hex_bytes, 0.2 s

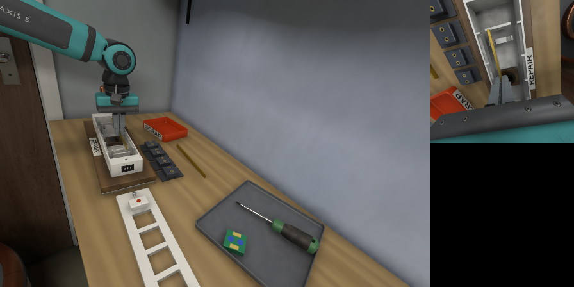R -258 309 576, 1 100 0, -82 1 -58, 3. Camera 389, 9 45 89, 98 -19 0

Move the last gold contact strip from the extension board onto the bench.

8D96F5743800800800FFF
